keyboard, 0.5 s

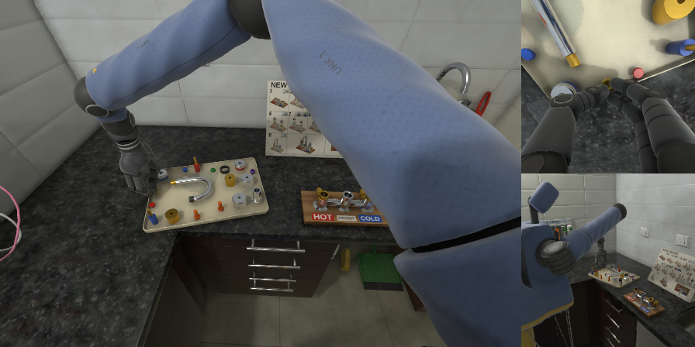R -383 578 527, -1 100 0, -27 0 -96, 0, tips 0 -10 176, 15 12 178, -15 8 177. Base. Head -6 44. Camera 619, 0 70 72, 100 0 0

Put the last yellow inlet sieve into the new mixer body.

> d95 r26 s18 e10 thumb 0 -2 0
